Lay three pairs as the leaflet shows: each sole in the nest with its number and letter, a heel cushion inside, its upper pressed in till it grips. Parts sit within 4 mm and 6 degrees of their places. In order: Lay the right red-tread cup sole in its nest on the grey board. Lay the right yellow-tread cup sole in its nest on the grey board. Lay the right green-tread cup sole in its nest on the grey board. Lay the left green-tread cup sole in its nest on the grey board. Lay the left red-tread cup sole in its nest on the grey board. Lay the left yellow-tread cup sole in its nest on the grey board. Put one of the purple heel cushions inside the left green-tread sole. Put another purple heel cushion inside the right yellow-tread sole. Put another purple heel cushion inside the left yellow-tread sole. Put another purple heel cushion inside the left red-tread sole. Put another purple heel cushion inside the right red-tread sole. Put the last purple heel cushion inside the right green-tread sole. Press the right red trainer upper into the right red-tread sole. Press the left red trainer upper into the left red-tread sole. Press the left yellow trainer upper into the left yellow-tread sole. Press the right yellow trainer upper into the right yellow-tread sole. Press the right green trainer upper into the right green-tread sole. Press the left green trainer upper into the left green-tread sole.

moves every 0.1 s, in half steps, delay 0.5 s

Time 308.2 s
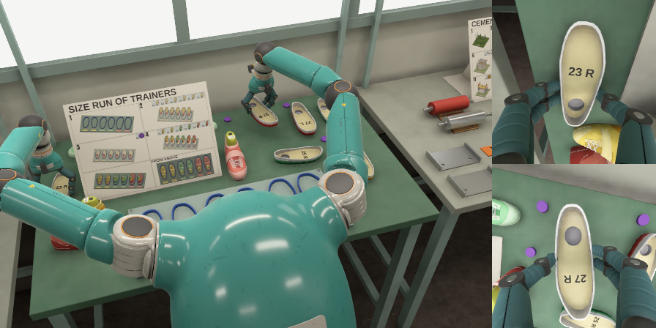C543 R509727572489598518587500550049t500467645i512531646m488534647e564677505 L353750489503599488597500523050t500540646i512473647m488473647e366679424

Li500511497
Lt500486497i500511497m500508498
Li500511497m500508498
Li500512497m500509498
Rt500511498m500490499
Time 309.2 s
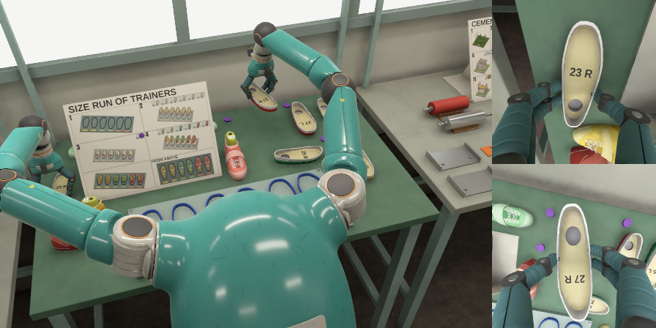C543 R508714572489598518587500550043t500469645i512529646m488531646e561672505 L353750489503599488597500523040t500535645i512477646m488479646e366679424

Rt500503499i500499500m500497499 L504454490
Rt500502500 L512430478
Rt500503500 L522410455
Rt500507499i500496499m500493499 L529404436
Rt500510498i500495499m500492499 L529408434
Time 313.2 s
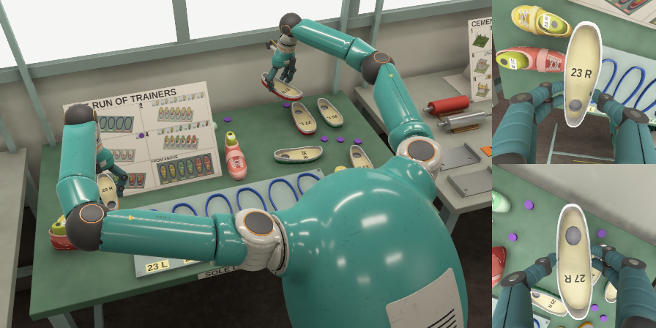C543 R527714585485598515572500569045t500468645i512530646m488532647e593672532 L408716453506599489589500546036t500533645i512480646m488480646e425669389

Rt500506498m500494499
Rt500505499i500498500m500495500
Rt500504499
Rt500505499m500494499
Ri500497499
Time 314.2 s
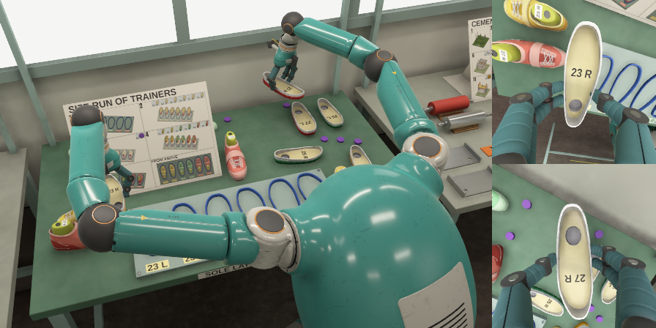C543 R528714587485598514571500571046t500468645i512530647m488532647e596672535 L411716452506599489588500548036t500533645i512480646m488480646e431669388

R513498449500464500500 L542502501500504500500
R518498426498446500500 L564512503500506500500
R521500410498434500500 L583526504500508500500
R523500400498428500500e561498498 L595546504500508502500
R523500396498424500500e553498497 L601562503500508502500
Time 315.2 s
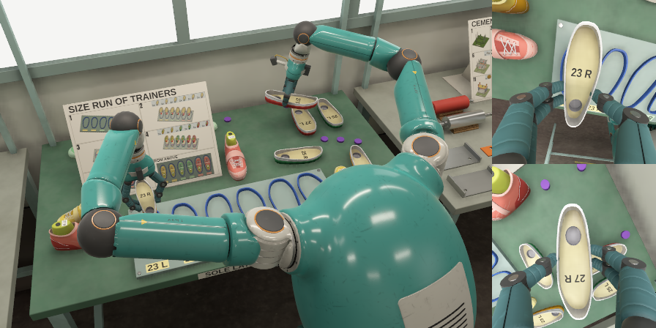C543 R533714562480598504517500599045t500469645i512530646m488532647e613672536 L434724453503599488591502541036t500533645i512480646m488480646e431670385

R522498394498422500500 L514514500
R521504396498422500500e496496499
R521512396498424498500t500506499i500497499m500494499
R521528396498426498500 L500500500
R519550396498424500500t500505499i500498499m500495499
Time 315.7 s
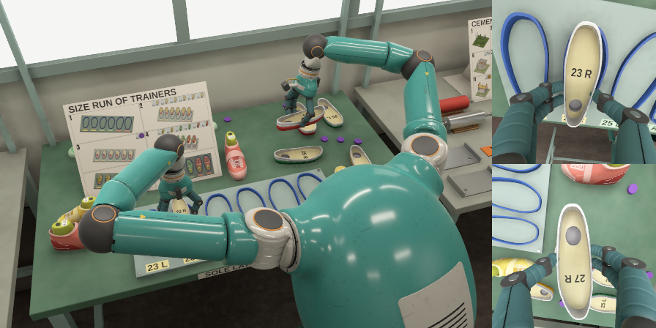C543 R539714533483598491447499585045t500469645i512530646m488532647e622672535 L453741454502599489594502535036t500533645i512480646m488480646e430672390

R519570398498426500500i500498500
R520580402500430502500
R518574418500442502500t500507499i500496500m500493499e452538508
R513562437498456500500t500508498i500495499m500492499e453530504
R506540463498474500500
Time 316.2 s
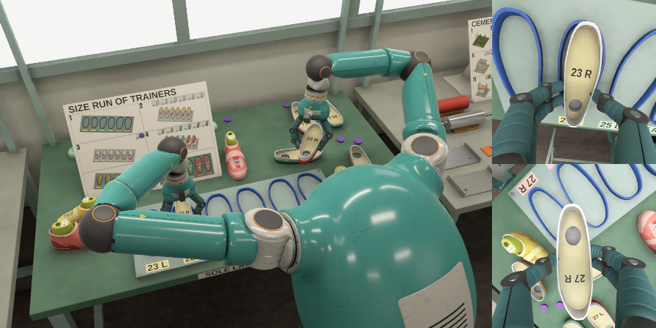C543 R546719504495598483404500528045t500468645i512530646m488532647e620673536 L454742454502599489594502535036t500533645i512480646m488480646e429673391

R503520482500488500500t500507498i500496499
Rt500506499m500493499 L500498500
hold
hold
R502500502i500497500
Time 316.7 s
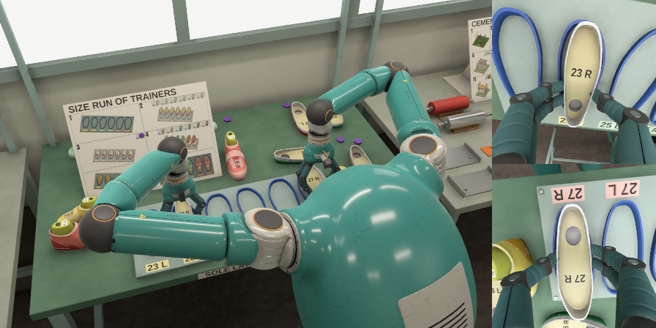C543 R550738482505598482403500474046t500468645i512530647m488532647e607683538 L454743454502599489594502535036t500533645i512480646m488480646e429673391

R503502505 L500502500
R503506505 L500508498498500498500
R503510505502502498500m500494499 L500512498
R501512504 L500512500
R500512500500500500500t500506499i500497499 L500510500
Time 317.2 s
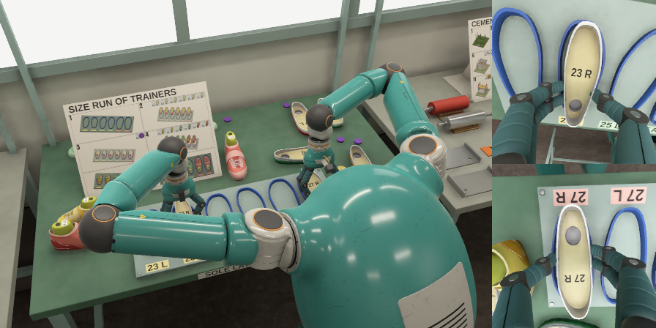C543 R550740481505598483404500471046t500468645i512530646m488532647e605684538 L454742454502599489594502535036t500533645i512480646m488480646e429673390

R500512500 L500508500
R500510500i500498499 Lt500491499i500508498m500506499
R500506500 Lt500497500i500503500m500502500
Rt500505499i500498500m500495499 Lt500501500i500499500m500499500
Rt500502500i500499500m500498500 Lt500502500i500498500m500498500
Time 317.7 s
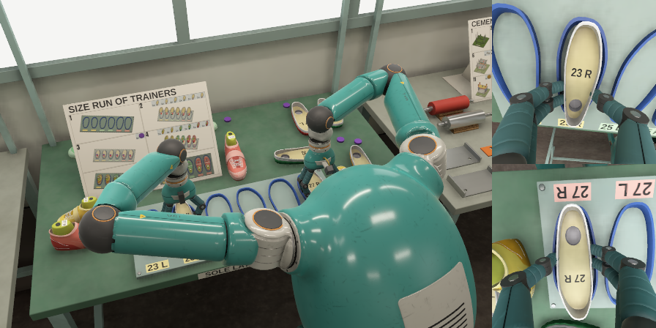C543 R551742482506598483404501472046t500468645i512530647m488532647e606685538 L454745454504599488594501535036t500533645i512480646m488480646e429674391

Rt500499500i500501500m500501500 Lt500503499i500497499m500497499
Rt500498500i500502500m500502500 Lt500504500i500496500m500496500
R500498500t500497500i500503500m500503500 L500498500t500512500i500482500m500482500
R500490502500502500500t500496500i500504500m500504500 L502492500t500514500i500480500m500479500
R501478506500504500500t500496500i500505500m500504500 L504480503500502500500t500510500i500478500m500483500
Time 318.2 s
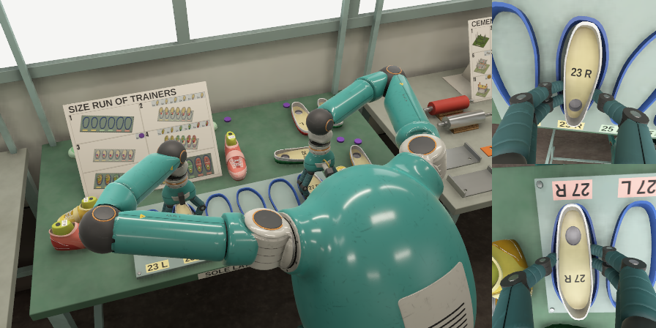C543 R551744482505598483404500472046t500468645i512530647m488532647e606687539 L454745454503599488594501535039t500535645i512478647m488479646e429674391

R504452523502518500500t500489500i500512500m500510500 L516456515500510500500t500502500i500490500m500491500e503482517
R509428542502534500500t500491500 L534432530502522500500m500495500
R517422570504556501500m500506500 L558424552502536502500t500497500
R521434591504574499500 L576432569502546502500
R523460603505584497500 L588454580502554500500
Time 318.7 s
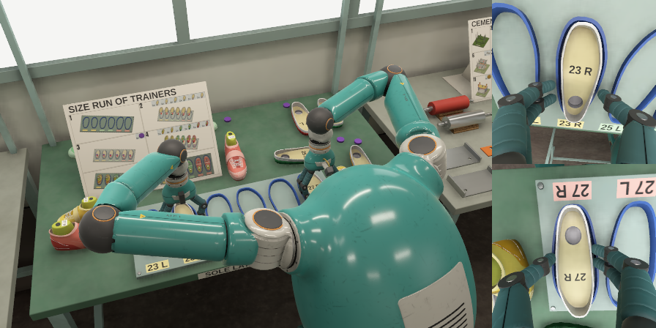C543 R551742482505598483404500473055t500463646i512534647m488537647e607686539 L455744454503599488594501535069t500547645i512461647m488462646e429674391

R523484607505586497500 L593478585504558499500e529486620
R525496608505588497500 L593492587504558499500e539490620
R525500608507588497500 L593498585504558499500e547500617
R525502608507588495500 L595500585504558499500e556504613
R523502607505588495500 L593500587505558497500e564504604
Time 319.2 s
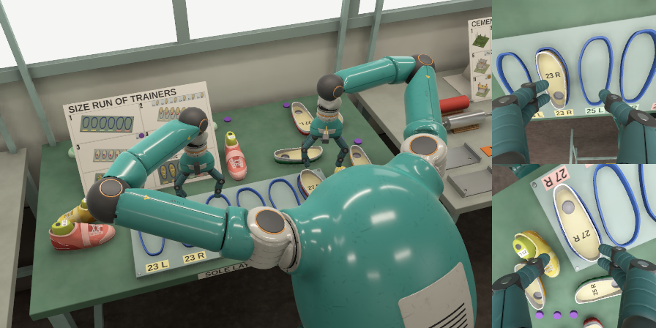C543 R555725499497599485402500521073t500454646i512545647m488545647e623676536 L469727467499599490600501505075t500547645i512455647m488455646e431669406

R523500607503588494500 L593500587505558497500e571508597
R523500607503588494500 L593500587505558497500e578510590
R523500607503588494500 L593500585503558496500e585510583
R523500607503588494500 L593502585503558496500e589512574
R523500607501588494500 L593508587503558496500e594518566
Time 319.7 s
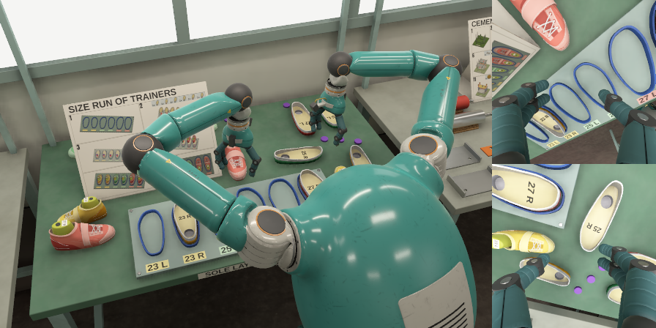C543 R561724529492599494451501587073t500454646i512545647m488545647e640674530 L494725491496600494587501451074t500546645i512455647m488455646e442667439

R523502607501588494500 L589520584503556496500e598522559
R522508609501586496500 L575536571503548496500
R521518605499584496500 L559548557502538498500
R517538590499574496500 L536540537502524498500
R514550573498560498500 L517524517502512498500
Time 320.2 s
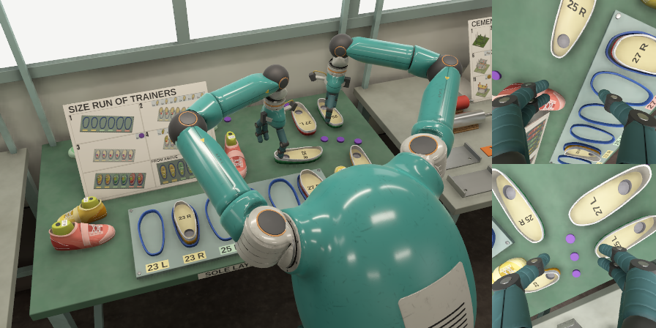C543 R568724559495600501533501594073t500454646i512545647m488545647e640674530 L520726515498600498549499413074t500546645i512455647m488455646e464670463

R509544546500538498500 L503510507
R502526523502520498500
R501512508 L500500500
hold
hold
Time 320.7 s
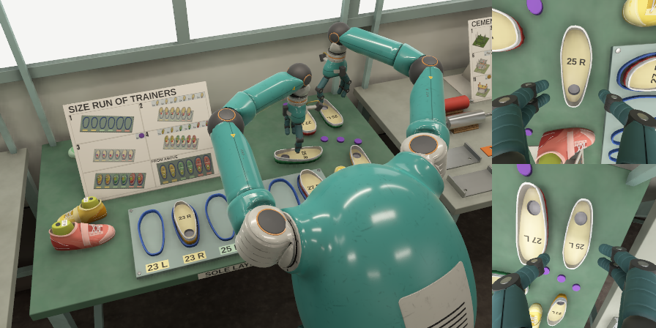C543 R574729587500600500589500545073t500454646i512545647m488545647e629677535 L536735530499600499515499401074t500546645i512455647m488455646e486677475

hold
hold
hold
R496502499 L501504496
R492506499 L503512494
R492516499 L503528496
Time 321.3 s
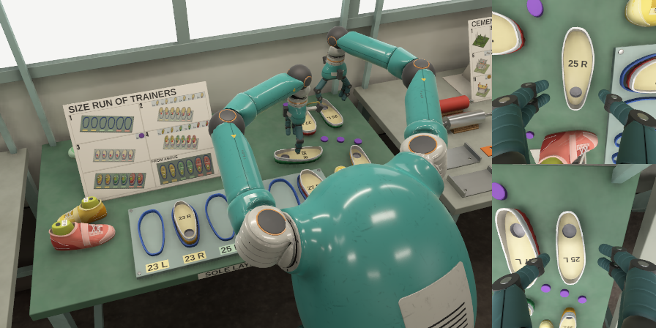C543 R575735591500600500595499532073t500454646i512545647m488545647e625681536 L537736531500600500514500401074t500546645i512455647m488455646e487678475

R494526499498502502500 L503542496
R496536499e498506502 L500550498
R498540500500500500500e500506500 L500548500t500496500i500504500m500505500
R500536500e502512500 L500534500t500488500i500512500m500512500
R500530500t500504500i500496500m500496500 L500516500t500488500i500512500m500512500
R500520500t500512500i500488500m500489500 L500508500t500488500i500512500m500512500
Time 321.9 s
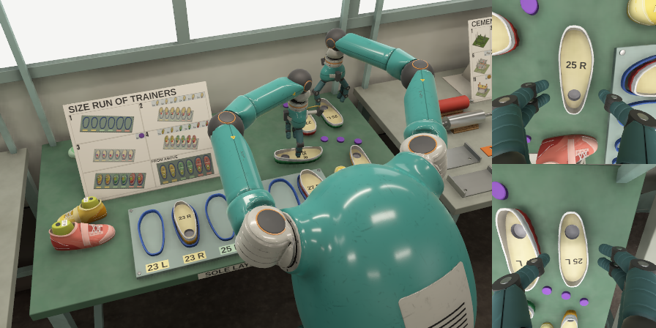C543 R574737591500600500595500532073t500454646i512545647m488545647e624681536 L537740530500600500514500401074t500546645i512455647m488455646e486680475

R500510500i500488500m500489500 L500502500t500499500i500501500m500501500
R500504500t500512500i500488500m500488500 Lt500495499i500504499m500502500
Rt500501500i500499500m500498500 Lt500490498i500508499m500505499
Rt500505499i500498500m500496499 L496496497500498500500t500488497i500510498m500508498
Rt500510497i500495498m500492498 L493486491500494500500t500486497i500513498m500510498
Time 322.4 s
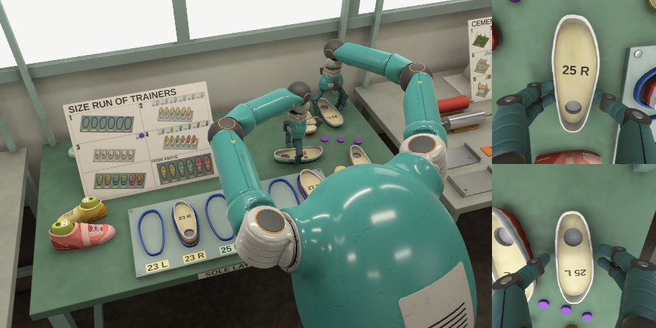C543 R573746591500600500595500532070t500456646i512543647m488543647e624684537 L537749530500600500514500401055t500536645i512464647m488465646e486685476

R502494500t500512497i500493498m500491498 L486466473500480500500
R506482501t500514497i500490498m500487498 L477446456500466500500m500510499
R508454501 L466426438500450500500i500512498
R508428503i500490499m500487498 L457420420500438498500
R506410503t500513498 L452426411500430498500t500487498i500512498m500509499
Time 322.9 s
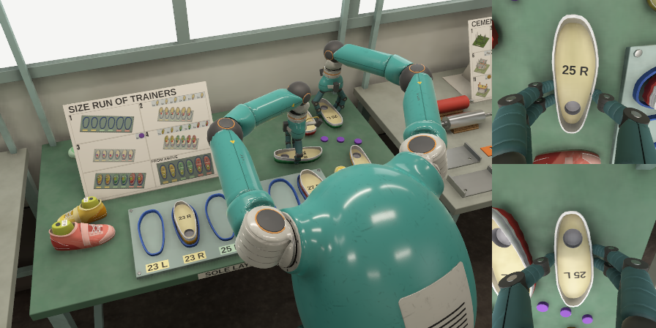C543 R573747591500600500595500532052t500465646i512533647m488535647e624685537 L537749529500600500516500401050t500533645i512465646m488468646e485685476

R502404500m500488498 L449442406498426500500e427450441
R500408500t500513497i500491498 L449464406498426500500e433456438
R500420500 L449486406498426500500
R498446502t500513497i500490498m500488498 L449504406498424498500t500488497m500509498
R498474502 L449522406498424498500
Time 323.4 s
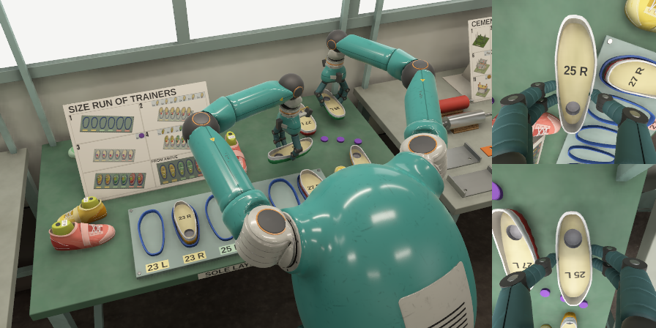C543 R575735592500600500595500532046t500468645i512530646m488532647e625681536 L528731513500600501555501417044t500531645i512469646m488471646e471675469

R500490500 L450544411498428500500
L455560417498432500500e452508437
L463562431498444500500t500490497i500509498m500507498
L472556447498458500500
L483538469498474500500t500492498i500508498m500506498
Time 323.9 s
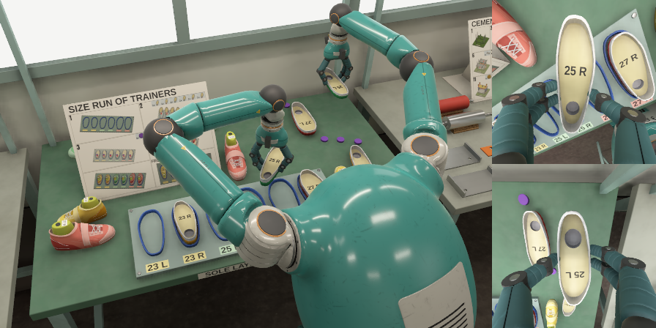C543 R575715592500600500595500532042t500470645i512528646m488530647e622674536 L515726488500600501596500473041t500529645i512470646m488472646e452666451

Rt500509498i500494499m500491498 L492520487500488500500
Rt500508498i500495499m500492498 L497506495500496500500
Rt500507498m500493498 Lt500490498m500507499
Ri500496499
Rt500507499m500494499 Lt500488497i500511498m500509498
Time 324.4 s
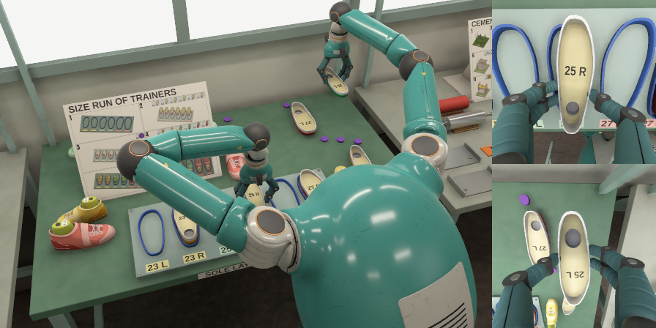C543 R575714592500600500595500532040t500471645i512527646m488529647e621673536 L505741469500600500597500524040t500529645i512470646m488473646e439669435

Rt500508498i500495499m500493498
Rt500510498i500494499m500492498 L500500502502500500500
L500502502504498501500t500490498i500509499m500507499
R497500495500498500500i500493499m500491499 L500504502t500491498i500508499m500506499
R492500488500492500500 L498508502502498500500t500492498i500507498m500505499
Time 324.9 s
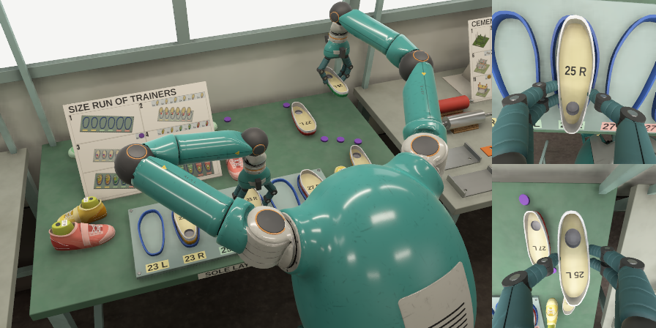C543 R575715592500600500595500532040t500471645i512527646m488529646e621673535 L504742467500600500596500528040t500529645i512471646m488473646e438670434

R478500472500480500500e509490495 L498510502502498500500t500494498i500506498m500504499
R464500451500468500500t500508498i500495499m500492498 L500510500t500495499i500505499m500503499
R449498431500454500500t500507498i500496499m500494498 L500510500
R437500414498442500500t500505499i500497500m500495499 L500508500t500492498i500506499m500505499
R430500407498436500500i500498500 L500506500t500490498i500508498m500507499
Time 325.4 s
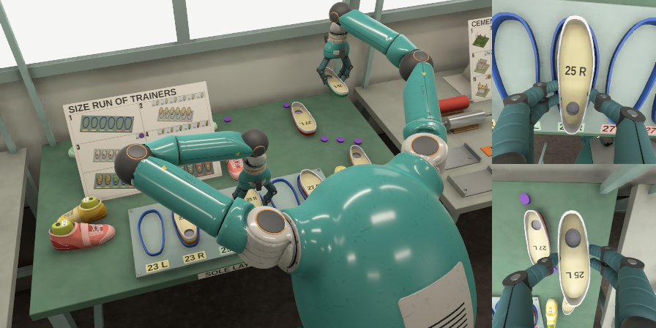C543 R574715591500600500594500533040t500471645i512527646m488530647e621673536 L504743468500600502596500528040t500529645i512471647m488473646e438671434

R429500405498434500500t500506499i500497499m500494499 Lt500492498i500507498m500505499
R429500405498434500500i500496499e473496504 Lt500497500i500502500m500502500
R429500405498434500500e465490502 L500498500t500501500i500499500m500499500
R429498403498434500500 Lt500502500i500498500m500498500
R431500403498434500500t500507498 L500498500t500503500i500497500m500496500
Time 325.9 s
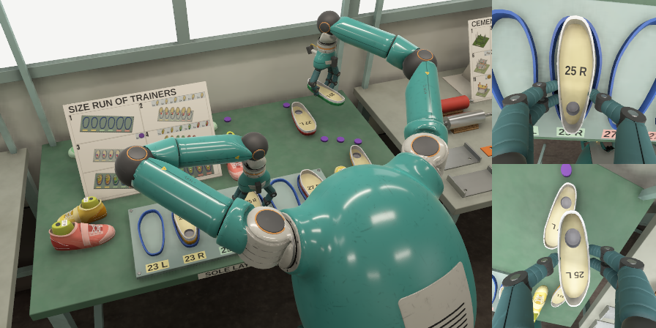C543 R562715574500600500573500568041t500471645i512528647m488530647e623672535 L503745468500600502596500529041t500530645i512471647m488473646e438672434

R429498405498434502500t500508498m500493498 L500492500t500504500i500496500m500496500
R429500405498436502500 L497484495t500513500i500489500m500487500
R429500405500436500500i500495499m500492498 L484460487t500512500i500488500m500487500
R429498405500434500500t500509498e420496491 L467436476i500491500
R429498405500434500500i500494499e421490485 L444418458
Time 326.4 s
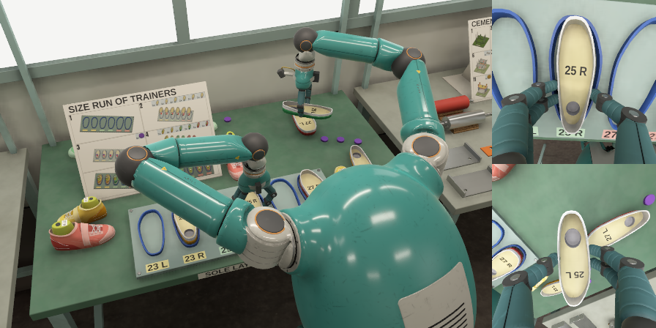C543 R542715547501600501518499598042t500470646i512528646m488530647e615671536 L503745468500600502596500529045t500532646i512468647m488471646e438672434

R431500405500434500500 L427412441t500501500
R429500403498434500500 L414420431498500502500
R429500405498436500500 L407438428
R428502407500436502500 L403462427
R431508405500434502500 L403484425498500500500
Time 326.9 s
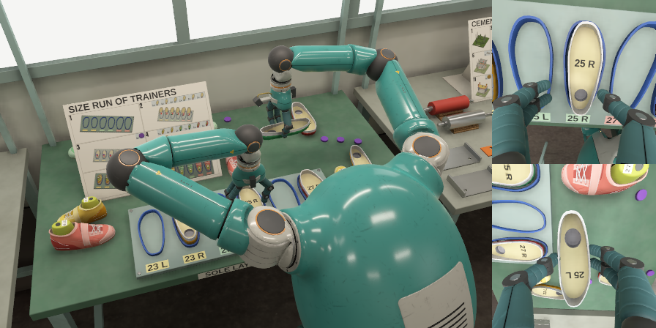C543 R523715521501600501457499590041t500470645i512528646m488530647e596671535 L498735464500600503596499529071t500545646i512457647m488457647e436668427

R431528403500434500500t500508498i500495499e412510447 L403496425
R429548405500434500500e416520443 L403500425498500502500
R430570407500436502500m500493499 L405500427496500501500e544526392
R436582410500440502500i500496499 L408500432e543528414
R446580424500448502500 L422500442
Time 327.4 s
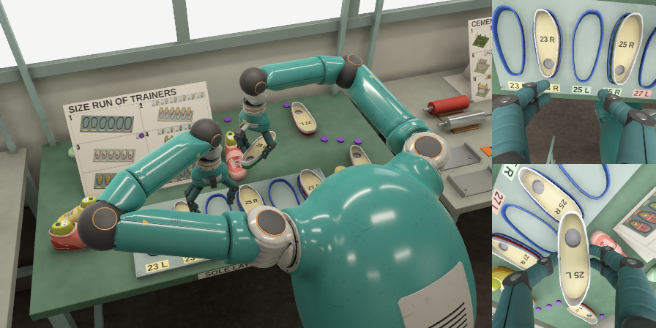C543 R503715495500600502412499548041t500471645i512527646m488530647e571670527 L474718445500600502596500529072t500545646i512456647m488456646e432665386

R457568442500460502500 L441500454
R475544467500476502500 L464500472
R489522484500488502500 L482500487
R497508495
L498500500
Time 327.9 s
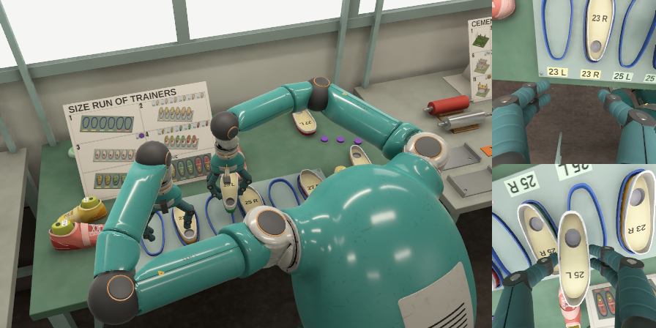C543 R485732469500600502401500490041t500471645i512528646m488530647e549678511 L448718425501600500596499529072t500545646i512456647m488456646e444672353

hold
hold
R500500498
R501502496
R501504496
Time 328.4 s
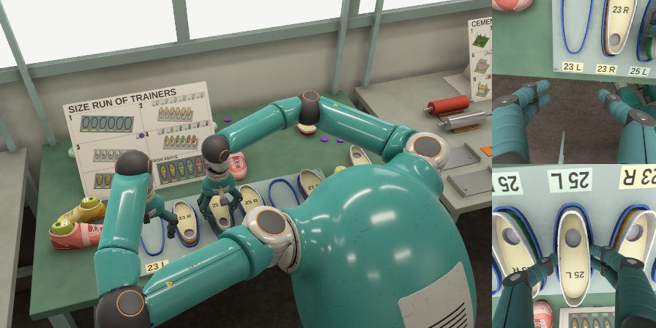C543 R480740462498600502404499473041t500471645i512528646m488530647e542684503 L441718419500600500596500529072t500545646i512456647m488456646e449674346

R503508496
R502510498
R500512500
R500510500
R500508500
hold
R500502500t500506499i500496499m500494499
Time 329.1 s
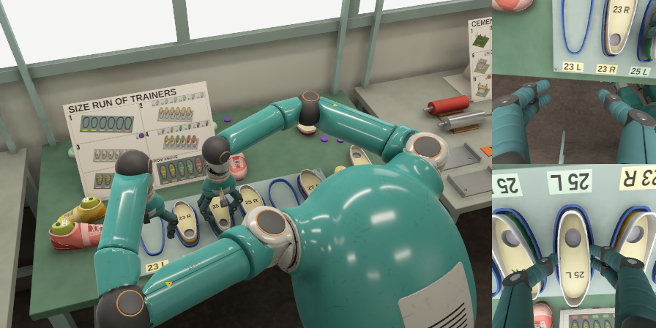C543 R480741462498600502404499474041t500471645i512528646m488530647e542685503 L441718419500600500596500529072t500545646i512456647m488456646e448674346

Rt500502500i500499500m500498500
R500498500t500499500i500501500m500501500
Rt500498500i500502500m500502500
Rt500497500i500503500m500503500
R500492500t500496500i500504500m500504500
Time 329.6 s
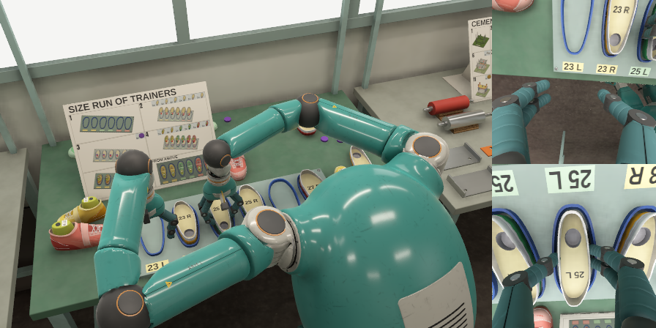C543 R480744462498600502404499474041t500471645i512528646m488530647e542686504 L441718419500600500596500529072t500545646i512456647m488456646e448674346

R501480504498504500500t500488500i500512500m500511500
R511456520498514500500t500488500i500513500m500512500
R522434540500528498500t500498500i500504500m500502500
R538426565500548498500t500494500i500507500m500506500e543450544
R550432587500566498500t500494500i500507500m500505500
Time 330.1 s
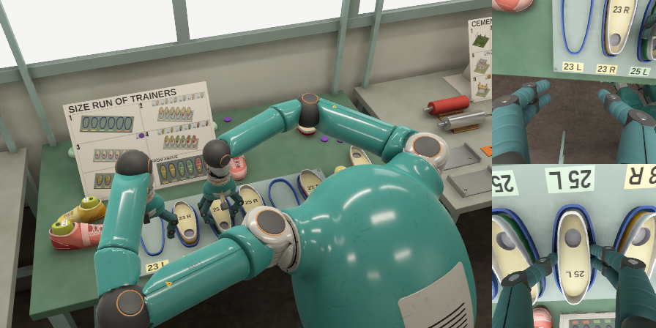C543 R480744462498600502404499474046t500468646i512530647m488533647e542686503 L441718419500600500596500529072t500545646i512456647m488456646e448674346

R558454603500576500500
R561478610500580500500
R561492610500582498500
R561498610500584498500
R563502610500584498500e585498549
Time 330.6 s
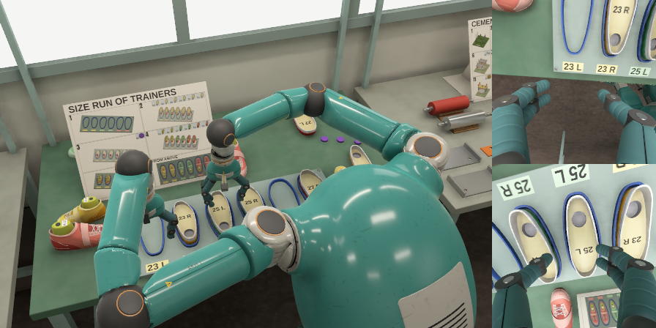C543 R485731470499600502400499495065t500459646i512541647m488542647e548679510 L441717419500600500596500529072t500545646i512456647m488456646e449674346

R563502610500582500500e589496539
R563500610500582500500e584492530
R563500610500582498500
R561498610500582500500
R561500610500582500500
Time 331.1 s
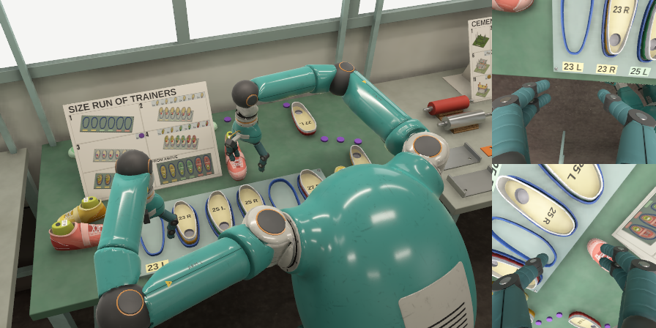C543 R501724499500600502424499565078t500452646i512547647m488547647e569676527 L441718419500600500596500529072t500545646i512456647m488456646e449673346

R563502610500582500500
R563502610502582498500
R561500610502582498500e542498503
R561500610502582500500e534494502
R561508608502582500500e528498501
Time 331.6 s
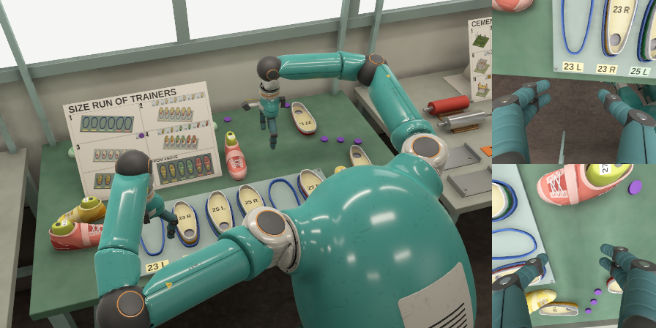C543 R518724530501600500493500600078t500452646i512547647m488547647e592675535 L441717419500600500596500529072t500545646i512456647m488456646e448674346

R559520605502578500500
R552534590502566500500
R541542570502554498500
R525536545502534498500
R511522522502516500500 L500500500
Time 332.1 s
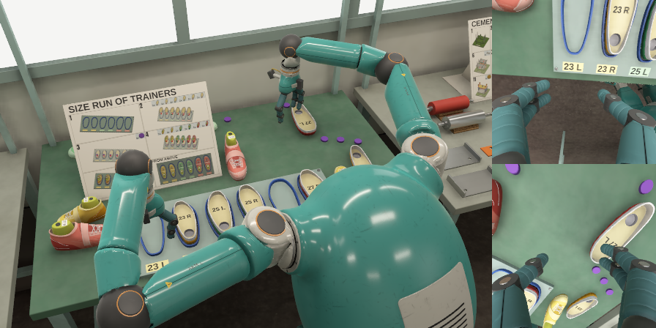C543 R535724560500600499566500575078t500452646i512547647m488547647e605675537 L441717419500600500596500529072t500545646i512456647m488456646e449674346

R503510507
R500502500500500500500
hold
hold
hold
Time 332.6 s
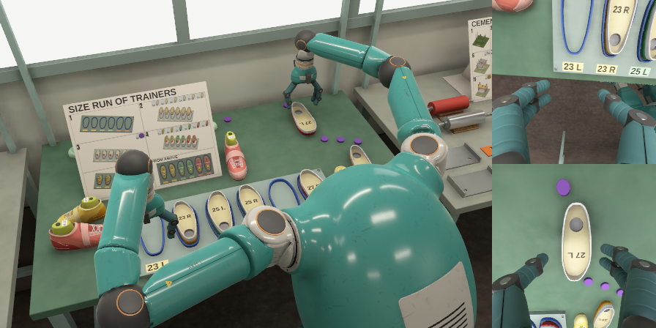C543 R548732582500600500596500528078t500452646i512547647m488547647e608679538 L441718419500600500596500529072t500545646i512456647m488456646e449674346

R500500500
R500502502
R500508502
R502520502
R501536504
R500546502
R500548500
R500540500t500509500i500492500m500493500
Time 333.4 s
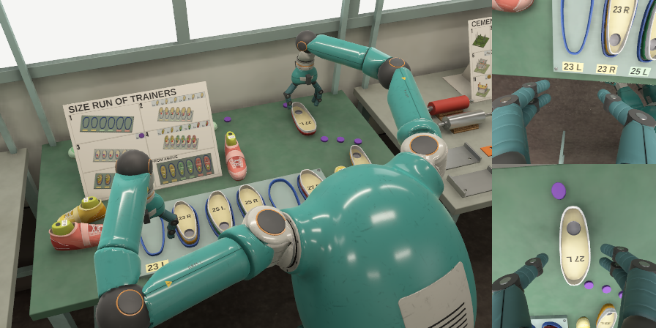C543 R548733583500600500597500526078t500452646i512547647m488547647e608680538 L441718419500600500596500529072t500545646i512456647m488456646e448674346

R500524500t500512500i500488500m500489500
R500510500i500488500
Rt500510500i500488500m500489500
R500500500t500501499i500499499m500498499
Rt500506498i500498499m500495498
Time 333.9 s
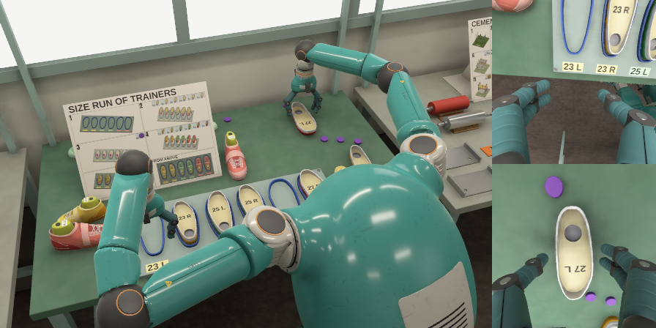C543 R548743583500600500597500526078t500452646i512547647m488547647e608685538 L441718419500600500596500529072t500545646i512456647m488456646e448674346

R500496498t500511497i500495499m500492498
R499488492500494500500t500512498i500493499m500491499
R496466477500480500500t500514498i500490499m500488499e515476496
R490438454500460500500i500490499m500487499e519460495
R486416429500442500500t500513498i500489498m500487498
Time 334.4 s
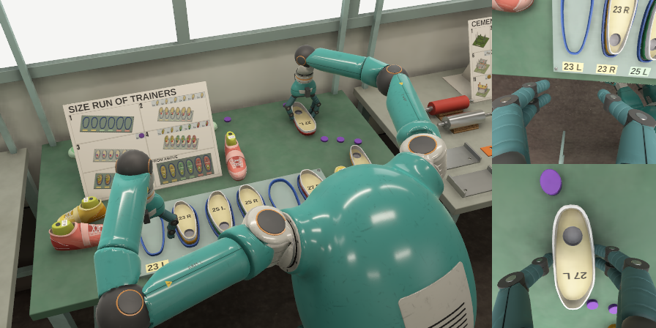C543 R548746583500600500597500526057t500462646i512535647m488538647e608686539 L441718419500600500596500529072t500545646i512456647m488456646e449674346

R481406410500426500500
R482424400498416500500
R481448395498414500500
R479474395498414500500
R479490395498414500500t500513497i500490498m500488498e498490498
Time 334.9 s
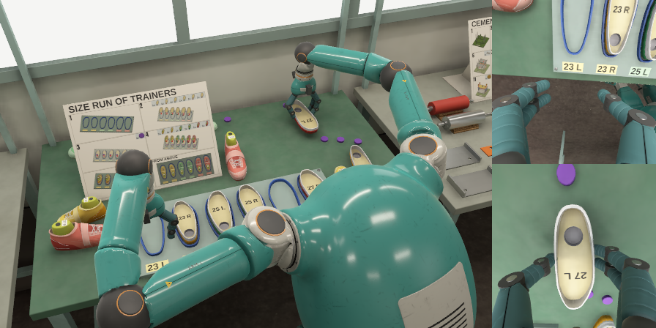C543 R547739578500600500591500541051t500466645i512533646m488536647e611682538 L441718419500600500596500529072t500545646i512456647m488456646e448674346

R481498395496414499500e490490498
R479498395496414499500
R479500395498412500500
R479500395498412500500
R481500397498414502500
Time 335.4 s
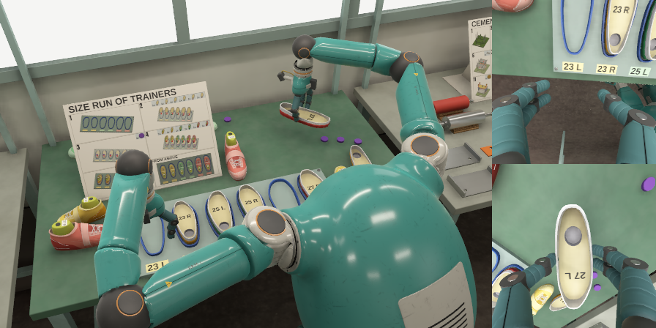C543 R542722551500600501537499593047t500468645i512531646m488533646e615674537 L441718419500600500596500529072t500545646i512456647m488456646e448674346

R481500397498414502500
R481502395498414500500t500510498i500493499m500492499e442500496
R479502395498414500500t500509498i500494499e434498493
R479516397498414500500t500508498m500493499e425508489
R481540397498416500500t500507499i500495500m500494499e420524491
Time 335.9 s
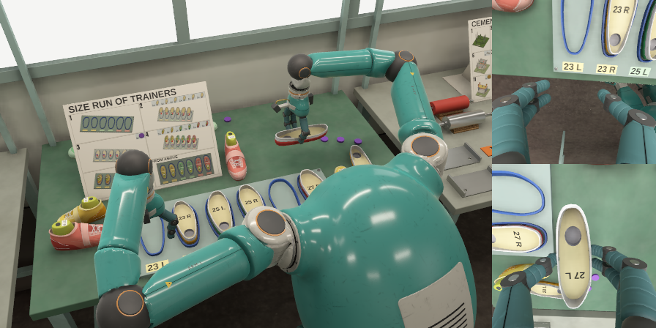C543 R537722522500600501456500590044t500469645i512529646m488532646e609673537 L441718419500600500596500529072t500545646i512456647m488456646e448674346

R483558406498422500500t500506499i500496500e421534485
R485570420500434502500m500495499
R490562441500452502500t500505499
R495540467498474500500i500497499m500496499
R498518486498490500500t500504499
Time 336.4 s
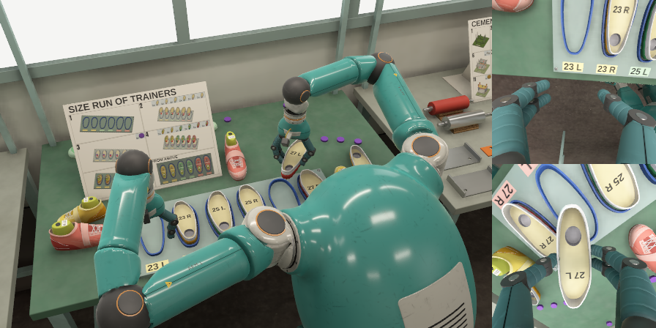C543 R531723493500600500404500528044t500470645i512529646m488532646e592674535 L441718419500600500596500529072t500545646i512456647m488456646e448674346

Rt500505499
Rt500507499i500495499m500494499
Rt500510498i500493499m500492499
Rt500511498m500491499
R500500502i500492499m500490499
